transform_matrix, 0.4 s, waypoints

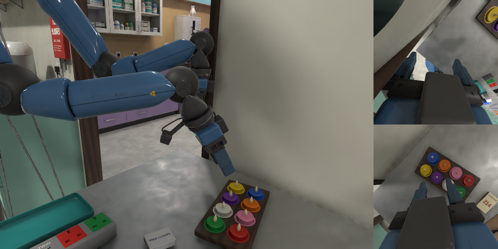R 685 -32 921, 47 18 -87, 36 -93 0, 50. L 601 206 972, 0 0 -100, 0 -100 0, 94. Camera 651 -564 1197, -11 94 -32, 99 12 4
right matrix: 0.808 0.359 0.468 0.685 0.311 -0.933 0.180 -0.032 0.501 0.000 -0.865 0.921; gripper: 0.050
left matrix: 1.000 0.000 -0.001 0.601 0.000 -1.000 0.000 0.206 -0.001 0.000 -1.000 0.972; gripper: 0.094

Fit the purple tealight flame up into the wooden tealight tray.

done
